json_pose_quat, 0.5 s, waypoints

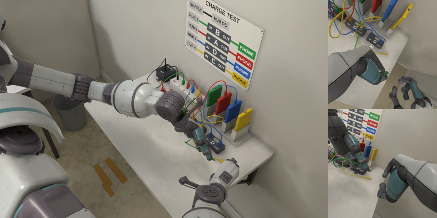R 591 -363 910, 35 28 -89, 92 7 39, 11, tips 24 36 133, 26 80 135, 9 54 93. L 600 -271 926, -8 -86 -51, -56 -38 74, 0, tips 25 -44 153, 25 -72 155, 9 -54 82. Base. Camera 73 -696 1882, 41 55 -73, 80 -60 0
{"right": {"position": [0.591, -0.363, 0.910], "rotation": [0.042, 0.643, 0.730, 0.227], "gripper": 0.011, "thumb": [0.024, 0.036, 0.133], "index": [0.026, 0.080, 0.135], "middle": [0.009, 0.054, 0.093]}, "left": {"position": [0.600, -0.271, 0.926], "rotation": [0.484, 0.824, -0.272, 0.111], "gripper": 0.000, "thumb": [0.025, -0.044, 0.153], "index": [0.025, -0.072, 0.155], "middle": [0.009, -0.054, 0.082]}, "base": [0.000, 0.000, 0.000]}

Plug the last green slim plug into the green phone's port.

{"right": {"position": [0.591, -0.364, 0.910], "index": [0.026, 0.081, 0.135], "middle": [0.009, 0.054, 0.092]}, "left": {"position": [0.636, -0.197, 1.071], "rotation": [0.280, 0.835, -0.473, 0.002], "thumb": [0.028, -0.061, 0.148], "index": [0.027, -0.057, 0.150]}}
